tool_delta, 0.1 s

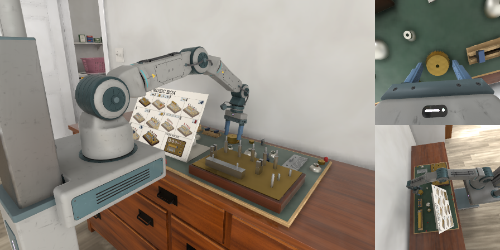R 228 414 1110, -12 99 -8, -57 0 82, 76. Base. Camera 462, 0 31 95, 100 0 0

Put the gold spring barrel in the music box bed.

R498500512500500500500 B500500500
